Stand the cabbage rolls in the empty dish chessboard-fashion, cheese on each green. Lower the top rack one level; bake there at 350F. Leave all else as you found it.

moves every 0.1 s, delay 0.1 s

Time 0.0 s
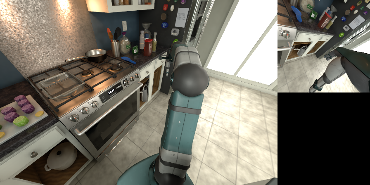C542 R555604428500600500520500598096t515488623i521606624m504606625e536545312 E477542

hold
E508501
E528503
E557506
E589509
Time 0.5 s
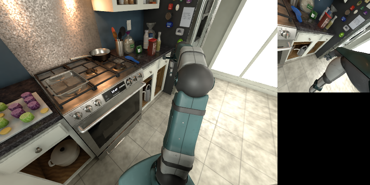C543 R574603421500600500529500596096t515488623i521606624m504606625e544545308 E483542

E618512
E641514
E655515
E659516
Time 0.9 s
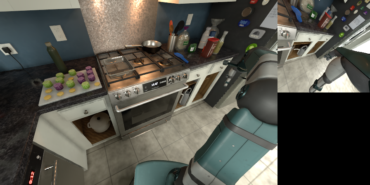C546 R664602354500600500575500566096t515488623i521606624m504606625e579544274 E515545

E653515
E638514
E614511
E584508
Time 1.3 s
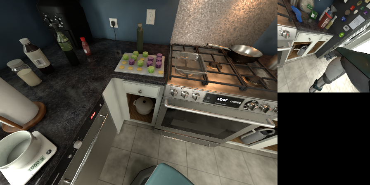C549 R706601237500600500599500510096t515488623i521606624m504606625e590543221 E550549

E550505
hold
hold
hold
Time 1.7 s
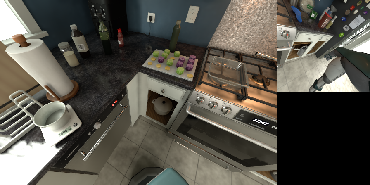C550 R704601202500600500600500493096t515488623i521606624m504606625e587542206 E560550

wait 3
E498500
E483500
E456500
E423500
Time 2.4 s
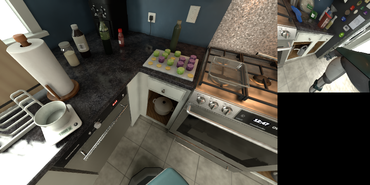C550 R705601209500600500600500496096t515488623i521606624m504606625e587542209 E558550

E392500
E369500
E359500
E363500
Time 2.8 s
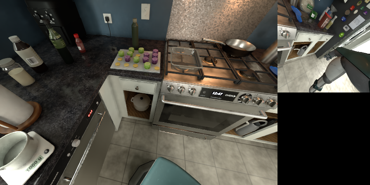C550 R694601301500600500591500541096t515488623i521606624m504606625e588542250 E532550

E380500
E409500
E445500
hold
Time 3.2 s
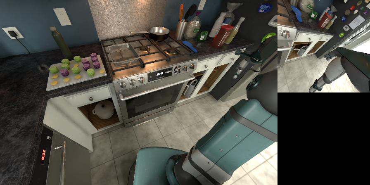C550 R637601385500600500561500579096t515488623i521606624m504606625e569542289 E503550

hold
hold
hold
hold
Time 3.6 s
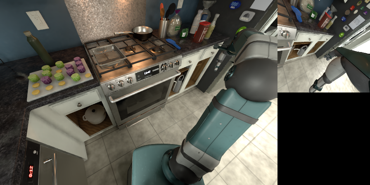C550 R628601392500600500556500583096t515488623i523605624m505606625e565542293 E500550

hold
hold
hold
Ri501500500m501500500
Ri502500500m502500500
Ri502500500
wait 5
R500496500e500496500
R500489500e500489500
R500482500e500482500
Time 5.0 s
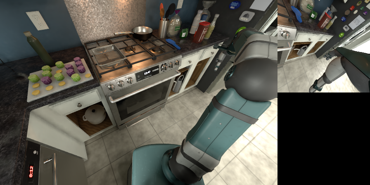C550 R628601392500600500556500583096t515488623i523605624m506606625e565543293 E500550

R500477500e500479500
R500473500e500478500
R500475500e500479500
R500478500e500479500
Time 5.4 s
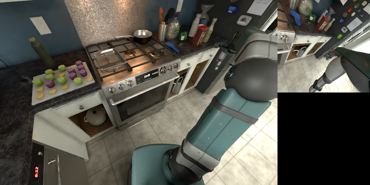C550 R628599392500600500556500583096t515488623i523605624m506606625e565544293 E500550

R500480500e500479500
R500479500e500479500
R500479500e500479500
R500479500e500479500
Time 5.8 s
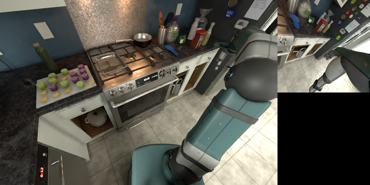C550 R628599392500600500556500583096t515488623i523605624m506606625e565543293 E500550

R500481500e500479500
R500481500e500479500
R500485500e500479500
R500491500e500486500
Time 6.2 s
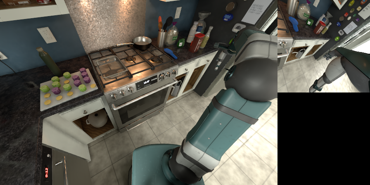C550 R628600392500600500556500583096t515488623i523606624m506606625e565543293 E500550

hold
hold
hold
hold
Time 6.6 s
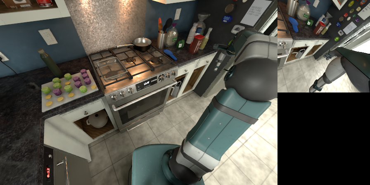C550 R628601392500600500556500583096t515488623i523606624m506606625e565542293 E500550

hold
R500501500499504504500t500511501i500485501m500488500
R500502499498509508500
R501504499497512511500t500514501i501488500m500488500
R501504499497514512500t500512500i501490500m500488500
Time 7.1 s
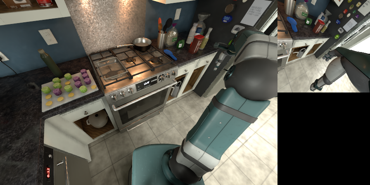C550 R628601392494600499561505579083t515497624i523593626m506597625e566543294 E500550

R501505499496516514500t500512500i500488500m501488500
R501505499495518514500t500511500i500488500m501488500
R501506499494519514500t500511500i500488500m500488500
R500506498494519513500t500510500i500495500m500489500
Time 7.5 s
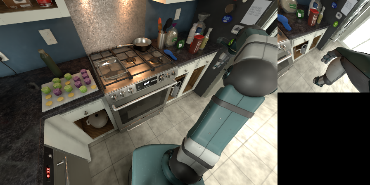C550 R627603391474596497575523562055t515511625i524579626m507583625e571547300 E500550

R500506498494519512500t500508500i500495500m500495500
R500505498493520512500t500503500m500496500
R500506498492520511500t500499500i500499500m500499500
R500506498492519510500t500506499i500496499m500495499
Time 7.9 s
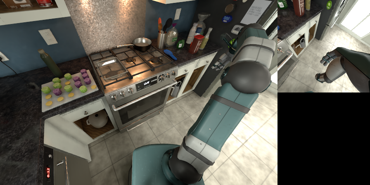C550 R626605391455589499583542535037t515521625i524572626m507573625e576553306 E500550

R500505498492518509500t500501500i500499500m500499500
R499505498492517508500t500507499i500497499m500497499
R499505498493515506500t500499500i500502500m500501500
R499503498494512505500
